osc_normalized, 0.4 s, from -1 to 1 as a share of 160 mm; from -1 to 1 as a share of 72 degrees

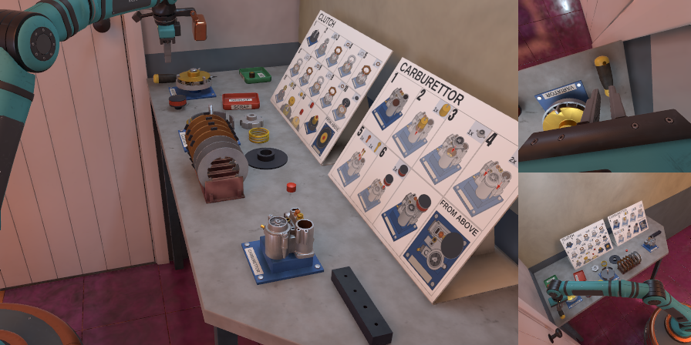R 576 791 95, -1 21 -98, -2 98 21, 17. Camera 527 -830 581, 18 85 -50, 98 -21 0

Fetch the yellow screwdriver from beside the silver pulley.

[-0.009, 0.045, -0.124, 0.000, -0.006, 0.007, 0.70]
